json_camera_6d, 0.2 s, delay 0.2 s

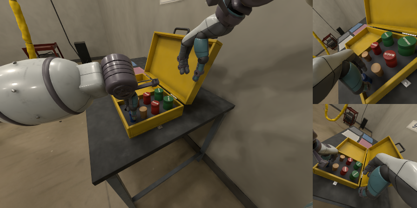R 122 -116 392, 0 79 61, -39 -56 73, 49, tips 22 23 153, 30 92 154, 6 93 155. L -112 37 505, 2 80 59, 35 55 -76, 41, tips 22 -26 153, 30 -88 154, 6 -88 154. Base. Head -22 38. Camera 440, 0 -79 -62
{"right": {"position": [0.122, -0.116, 0.392], "rotation": [-0.923, 0.238, -0.304, -0.386, -0.562, 0.732], "gripper": 0.049, "thumb": [0.022, 0.023, 0.153], "index": [0.030, 0.092, 0.154], "middle": [0.006, 0.093, 0.155]}, "left": {"position": [-0.112, 0.037, 0.505], "rotation": [0.936, -0.225, 0.270, 0.350, 0.549, -0.759], "gripper": 0.041, "thumb": [0.022, -0.026, 0.153], "index": [0.030, -0.088, 0.154], "middle": [0.006, -0.088, 0.154]}, "base": [0.000, 0.000, 0.000], "head": [-0.383, 0.663]}

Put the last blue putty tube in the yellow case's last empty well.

{"right": {"position": [0.122, -0.116, 0.392], "rotation": [-0.923, 0.238, -0.304, -0.386, -0.562, 0.732], "gripper": 0.049, "thumb": [0.021, 0.023, 0.153], "index": [0.030, 0.092, 0.154], "middle": [0.006, 0.093, 0.155]}, "left": {"position": [-0.112, 0.032, 0.502], "rotation": [0.936, -0.225, 0.270, 0.351, 0.549, -0.759], "gripper": 0.040, "thumb": [0.021, -0.027, 0.153], "index": [0.030, -0.088, 0.154], "middle": [0.006, -0.089, 0.154]}, "base": [0.000, 0.000, 0.000], "head": [-0.382, 0.663]}
